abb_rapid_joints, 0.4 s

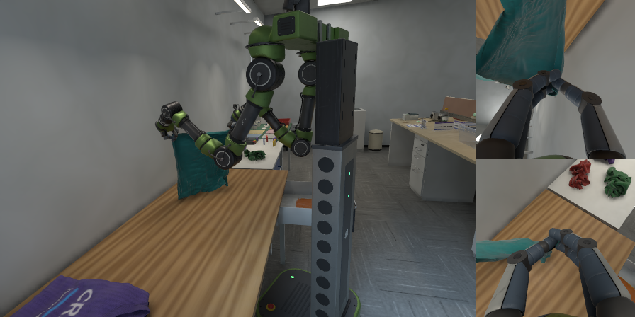R joints -19 1 141 4 -83 118, 532 -131 1160, 66 -31 -68, -42 -91 0, 0, tips 0 -5 145, 12 -2 146, -12 4 147. L joints 10 24 108 15 -78 -131, 687 205 1158, 39 -62 -68, 81 58 -6, 0, tips 0 2 144, 12 0 146, -12 -4 147. Torso joints 698. Base. Camera -444 1118 1411, 58 -77 -27, -80 -59 -6
T_ROB_R: MoveAbsJ [-19.1,1.3,140.8,4.3,-83.5,117.8], vmax, fine, tool0;
T_ROB_R: g_MoveTo 0.0;
T_ROB_R: Set_thumb [0.0,-5.0,144.6];
T_ROB_R: Set_index [11.5,-1.8,145.6];
T_ROB_R: Set_middle [-11.5,3.9,147.4];
T_ROB_L: MoveAbsJ [10.2,24.0,108.2,14.9,-77.6,-131.2], vmax, fine, tool0;
T_ROB_L: g_MoveTo 0.0;
T_ROB_L: Set_thumb [0.0,2.1,144.3];
T_ROB_L: Set_index [11.5,0.0,146.1];
T_ROB_L: Set_middle [-11.5,-3.9,146.8];
Set_torso [698.5];
Set_base [0.0,0.0,0.0];

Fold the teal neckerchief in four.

T_ROB_R: MoveAbsJ [-24.2,-6.6,141.5,1.7,-79.5,123.5], vmax, fine, tool0;
T_ROB_R: Set_thumb [0.0,17.5,130.7];
T_ROB_R: Set_index [11.5,-17.5,136.0];
T_ROB_R: Set_middle [-11.5,-17.2,135.9];
T_ROB_L: MoveAbsJ [12.6,16.0,112.7,15.1,-75.9,-135.7], vmax, fine, tool0;
T_ROB_L: Set_thumb [0.0,-19.3,131.1];
T_ROB_L: Set_index [11.5,17.5,136.0];
T_ROB_L: Set_middle [-11.5,15.2,136.5];
Set_base [-0.1,-0.1,0.0];
